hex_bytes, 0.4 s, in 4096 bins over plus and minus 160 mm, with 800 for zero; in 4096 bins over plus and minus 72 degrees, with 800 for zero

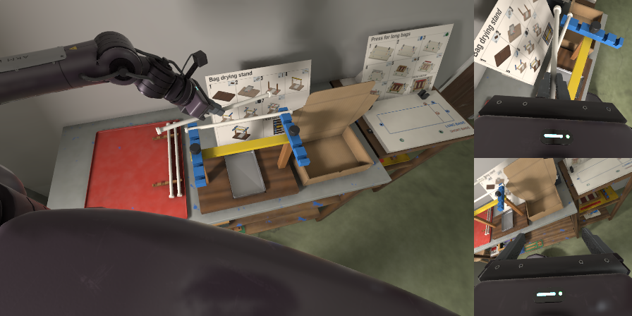R 579 402 33, -21 64 74, 96 26 5, 110. L -54 467 427, 56 77 29, 48 -2 -88, 11. Base. Head 17 60. Camera 806, 0 87 50, 100 0 0

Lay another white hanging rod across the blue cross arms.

7FF806800800800800000873986B5871187F92BFFF800800800800800
